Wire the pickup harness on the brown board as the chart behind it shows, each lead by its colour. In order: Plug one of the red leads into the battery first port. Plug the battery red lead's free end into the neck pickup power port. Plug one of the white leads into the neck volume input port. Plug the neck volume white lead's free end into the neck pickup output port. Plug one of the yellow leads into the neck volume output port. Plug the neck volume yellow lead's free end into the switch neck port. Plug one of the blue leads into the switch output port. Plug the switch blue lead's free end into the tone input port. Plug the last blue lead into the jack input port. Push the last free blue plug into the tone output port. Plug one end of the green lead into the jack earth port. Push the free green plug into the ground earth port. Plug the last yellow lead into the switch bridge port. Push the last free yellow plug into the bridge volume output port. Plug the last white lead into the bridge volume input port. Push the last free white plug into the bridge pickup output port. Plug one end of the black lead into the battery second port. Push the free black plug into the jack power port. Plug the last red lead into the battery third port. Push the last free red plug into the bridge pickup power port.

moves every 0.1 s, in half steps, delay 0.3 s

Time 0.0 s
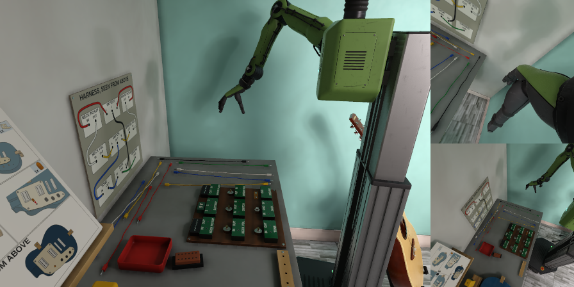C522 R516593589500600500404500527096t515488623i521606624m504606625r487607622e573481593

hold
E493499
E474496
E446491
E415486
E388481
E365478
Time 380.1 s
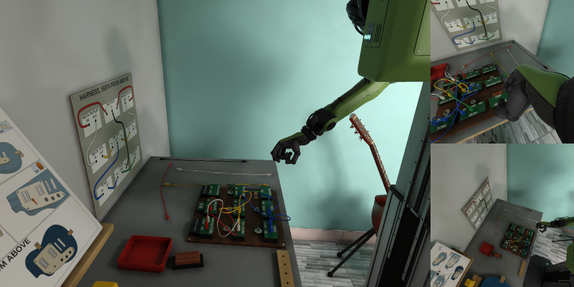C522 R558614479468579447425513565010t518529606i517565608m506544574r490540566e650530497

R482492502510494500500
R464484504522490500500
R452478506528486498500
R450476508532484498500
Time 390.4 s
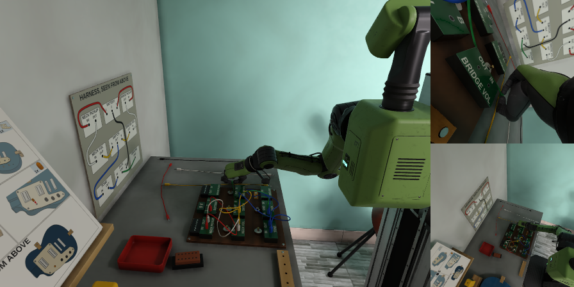C522 R512645502489583555401489497000t518535606i519555608m507544565r490542558e607627500

R500480500
hold
hold
hold
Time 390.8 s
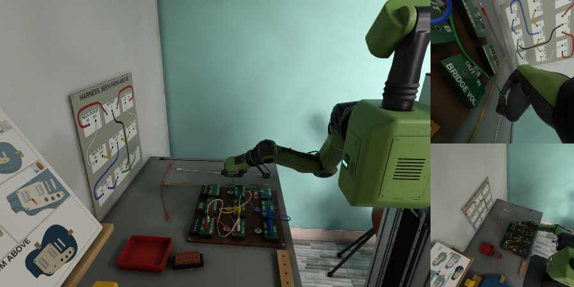C522 R512638503490580559401489497000t518535606i519555608m507544563r490542556e604626501

R496480494494508504500t501510495i502490494m500500501r500500501
R492462484490514506500t502517490i503484489m500500502
R488456472488514498500t503521487i505481486m500500501
R486460462488510488500i504480486
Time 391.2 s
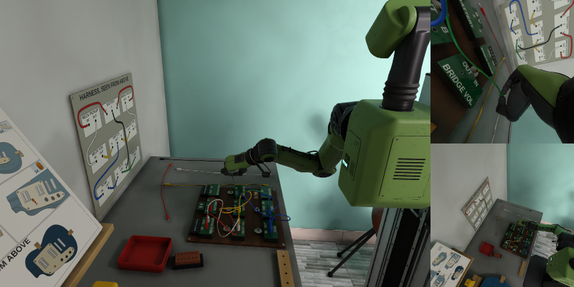C522 R512636502490581558401488500000t518535606i519555608m507545563r490543556e603627501

R488472460492500480500t503521487m500500499r500500499
R494482464496492478500
R504482466500488486500i504480484
R510478468502486494500
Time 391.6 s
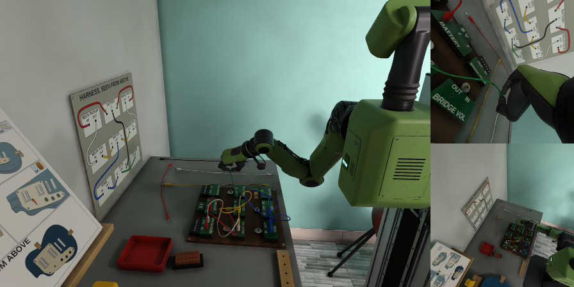C522 R509628494499586552400495506000t517535606i519554609m507545564r490543557e585633489

R508484480
hold
R498500500500500500500
hold
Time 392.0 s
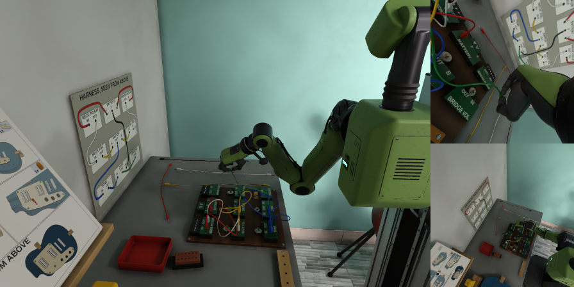C522 R510624488501586552400502498000t517535606i519554609m507545563r490543556e579635483

R500500498
hold
hold
R500500498
hold
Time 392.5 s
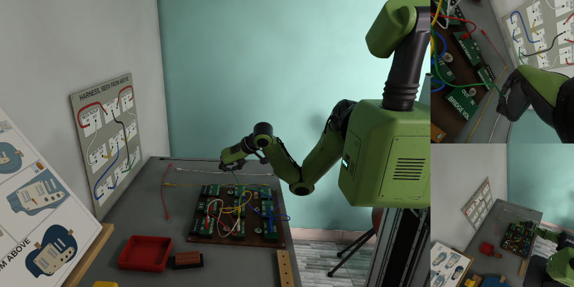C522 R510624488501586552400502498000t517535606i519554609m507545563r490543556e578635483

R500500498500500500500
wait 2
R500496500
R500488500e498490500
R500478500e500478500
R500468500e502466500
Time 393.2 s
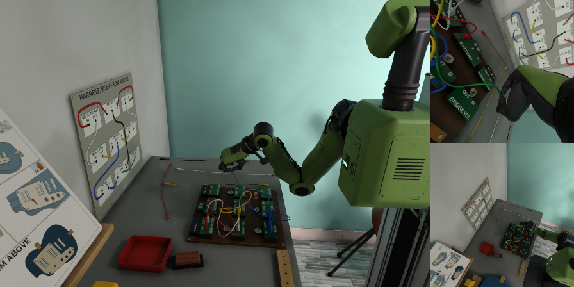C522 R510624488501586551400502498000t517535606i519554609m507545563r490543556e578635483

R500458500e498460500
R500450500e492456500
R500452500e492456500
R500458500e498458500
